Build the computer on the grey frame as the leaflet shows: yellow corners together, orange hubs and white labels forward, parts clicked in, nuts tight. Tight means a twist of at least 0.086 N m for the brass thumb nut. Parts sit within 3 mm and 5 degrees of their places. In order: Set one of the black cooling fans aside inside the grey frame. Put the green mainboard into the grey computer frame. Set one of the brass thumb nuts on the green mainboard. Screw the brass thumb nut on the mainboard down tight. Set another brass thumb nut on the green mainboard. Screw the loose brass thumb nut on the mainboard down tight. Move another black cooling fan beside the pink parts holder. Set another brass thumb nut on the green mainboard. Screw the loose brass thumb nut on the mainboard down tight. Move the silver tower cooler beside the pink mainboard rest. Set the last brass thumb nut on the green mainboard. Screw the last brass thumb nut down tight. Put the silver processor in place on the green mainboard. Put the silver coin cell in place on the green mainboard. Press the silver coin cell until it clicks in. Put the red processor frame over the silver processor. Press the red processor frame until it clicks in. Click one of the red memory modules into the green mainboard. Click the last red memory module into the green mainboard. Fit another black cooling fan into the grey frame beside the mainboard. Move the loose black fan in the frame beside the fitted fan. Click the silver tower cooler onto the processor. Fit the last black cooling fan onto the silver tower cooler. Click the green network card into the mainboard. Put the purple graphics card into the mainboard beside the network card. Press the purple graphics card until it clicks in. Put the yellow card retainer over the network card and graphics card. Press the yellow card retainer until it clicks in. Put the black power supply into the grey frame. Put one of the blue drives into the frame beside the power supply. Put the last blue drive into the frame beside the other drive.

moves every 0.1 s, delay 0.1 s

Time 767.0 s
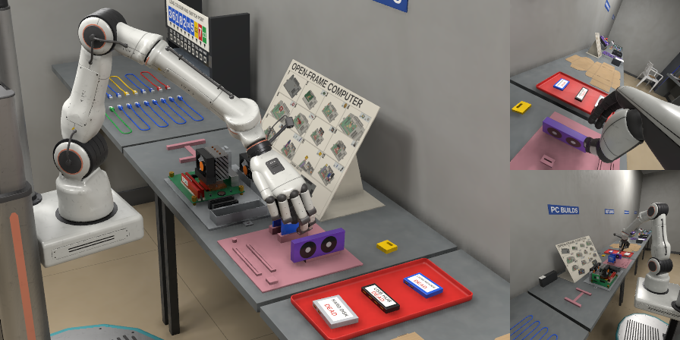C525 R524740689524597507544495411030t521541677i533592678m509592678r486557594l470556585e401633737

hold
hold
R499499501
R499499502
hold
hold
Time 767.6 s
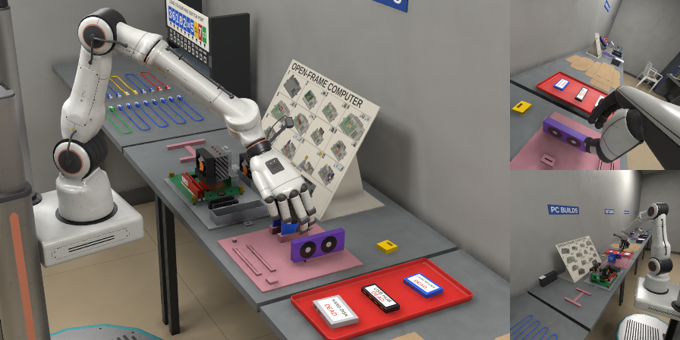C525 R524741689525597506544495411030t521541677i533592678m509592678r486557594l470556585e401633738

R499509500
R500519500
R500527500
R500527500499500499500
R499522500
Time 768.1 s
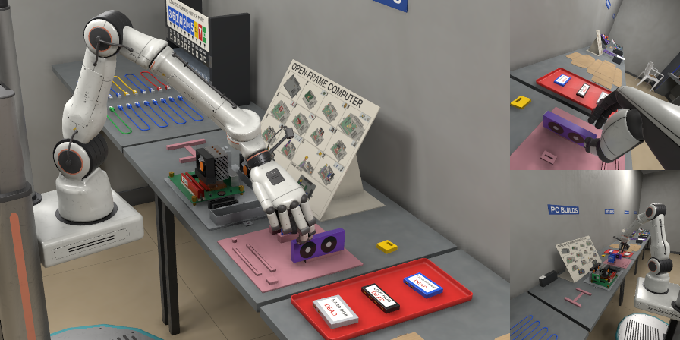C525 R524750689524597506544495411030t521541677i533592678m509592678r486557594l470556585e405635737

R499514501
R499507501
hold
hold
Rt500503500i500498500m500498500
Rt500505500i500496500m500496500
